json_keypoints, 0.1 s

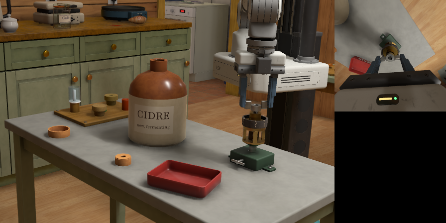R 443 589 159, 1 0 -100, -93 36 -1, 56. Camera 1135 1544 455, -41 -87 -27, -91 42 3
{"arm": {"points": [442.7, 589.2, 278.6, 478.8, 575.5, 158.8, 408.0, 602.8, 158.3]}}

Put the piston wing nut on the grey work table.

{"arm": {"points": [443.0, 590.1, 278.2, 478.3, 590.8, 158.4, 408.7, 587.9, 158.1]}}
